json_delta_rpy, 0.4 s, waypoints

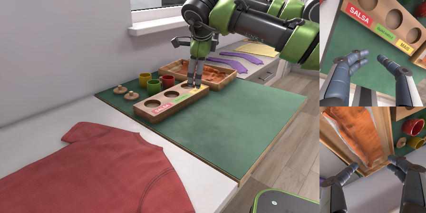R 603 -261 924, 40 12 -91, 47 83 32, 68, tips 0 -43 145, 12 42 147, -12 42 147. L 511 89 918, 9 -6 -99, 15 -99 7, 19, tips 0 19 145, 12 -17 146, -12 -17 147. Base. Camera 322 671 1173, 42 -76 -50, -88 -47 -3

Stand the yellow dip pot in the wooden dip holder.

{"right": {"position": {"x": -21.7, "y": 18.1, "z": -3.4}, "rotation": {"roll": -11.4, "pitch": 17.9, "yaw": 31.4}, "thumb": {"thumb_x": 0.0, "thumb_y": -0.3, "thumb_z": 0.0}, "index": {"index_x": 0.0, "index_y": 0.4, "index_z": 0.0}, "middle": {"middle_x": 0.0, "middle_y": 0.4, "middle_z": 0.0}}, "left": {"position": {"x": 5.5, "y": 92.7, "z": 3.6}, "rotation": {"roll": 3.2, "pitch": 5.1, "yaw": 7.6}, "thumb": {"thumb_x": 0.0, "thumb_y": 0.2, "thumb_z": 0.0}, "index": {"index_x": 0.0, "index_y": 0.3, "index_z": -0.1}, "middle": {"middle_x": 0.0, "middle_y": -0.6, "middle_z": -0.1}}, "base": {"forward": 0.1, "left": -0.1, "turn_left": 0.0}}
